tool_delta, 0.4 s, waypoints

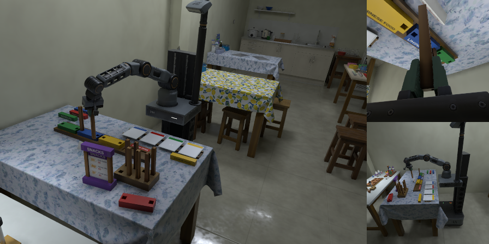R -448 586 1294, -22 93 30, -81 0 -58, 17. Base. Camera 839, 3 42 91, 100 -8 0

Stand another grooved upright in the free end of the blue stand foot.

R443474526520499550483 B500500500
